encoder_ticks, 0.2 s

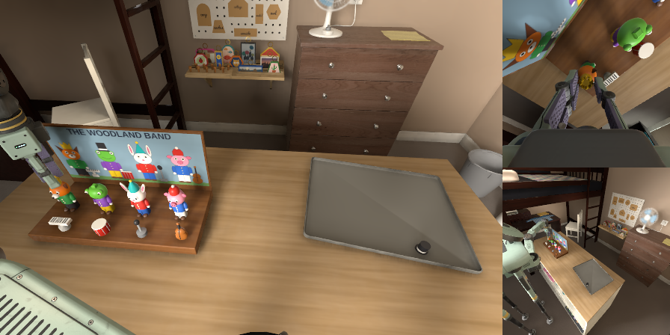R joints -80 104 89 51 79 99 -106, 620 534 937, 0 0 -100, -72 -70 0, 28. Torso joints 614. Base. Head 5 42. Camera 239 7 1351, 74 6 -67, 9 -100 0
1140,3229,3065,2628,2950,3175,840,28,614,0,0,2048,2104,2526

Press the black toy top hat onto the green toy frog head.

1140,3230,3065,2629,2951,3175,839,38,614,0,0,2048,2105,2526
